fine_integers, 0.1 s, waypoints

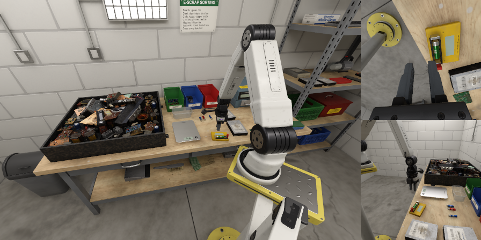R 350 -288 893, 0 1 -100, 45 -89 0, 20. Camera 159 408 1461, 45 -66 -60, -83 -56 0
35046,-28752,89289,-30503,-7301,-35,2027

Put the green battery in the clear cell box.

33873,-32557,86089,-30229,-8361,-33,2027
